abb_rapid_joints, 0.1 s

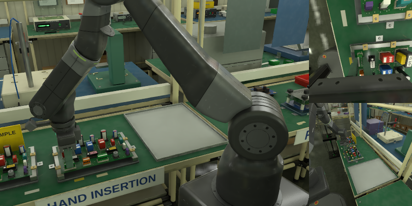R joints -44 53 85 0 42 -36, 478 314 48, 0 0 -100, 99 -17 0, 13. Torso joints 496. Camera -296 487 588, 77 -48 -42, -53 -84 -1
MoveAbsJ [-44.1,53.1,85.2,-0.1,41.6,-36.0], vmax, fine, tool0;
g_MoveTo 12.7;
Set_torso [496.1];

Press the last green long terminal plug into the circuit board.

MoveAbsJ [-44.1,52.8,85.1,-0.1,42.1,-36.0], vmax, fine, tool0;
g_MoveTo 22.7;
Set_torso [497.0];
